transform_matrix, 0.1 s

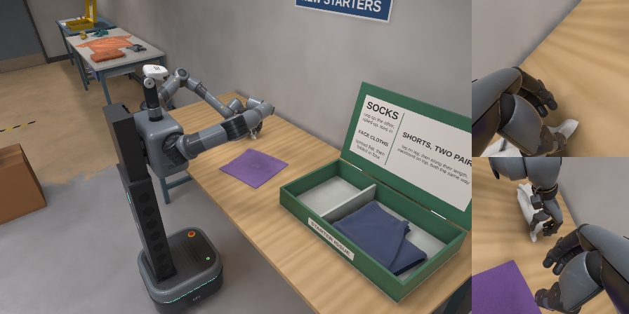R 543 -72 195, 0 0 -100, 64 76 0, 32, tips 17 23 124, 26 71 125, 6 71 125, -15 71 121. L 663 118 56, 1 1 -100, -98 18 -1, 34, tips 17 -22 124, 26 -72 124, 6 -72 125, -15 -72 121. Base. Camera -310 -1376 1076, 40 72 -56, 85 -52 -6
right matrix: -0.764 0.645 -0.001 0.543 0.645 0.764 0.003 -0.072 0.003 0.002 -1.000 0.195; gripper: 0.032; thumb: 0.017 0.023 0.124; index: 0.026 0.071 0.125; middle: 0.006 0.071 0.125; ring: -0.015 0.071 0.121
left matrix: -0.178 -0.984 0.007 0.663 -0.984 0.178 0.009 0.118 -0.010 -0.005 -1.000 0.056; gripper: 0.034; thumb: 0.017 -0.022 0.124; index: 0.026 -0.072 0.124; middle: 0.006 -0.072 0.125; ring: -0.015 -0.072 0.121
base: 0.000 0.000 0.000

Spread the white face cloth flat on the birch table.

right matrix: -0.764 0.645 0.000 0.543 0.645 0.764 0.003 -0.072 0.002 0.003 -1.000 0.195; thumb: 0.016 0.022 0.124; index: 0.026 0.071 0.124; middle: 0.006 0.071 0.124
left matrix: -0.133 -0.991 0.006 0.658 -0.991 0.133 0.008 0.135 -0.009 -0.005 -1.000 0.098; thumb: 0.017 -0.021 0.124; index: 0.025 -0.072 0.124; middle: 0.006 -0.072 0.124; ring: -0.014 -0.072 0.121
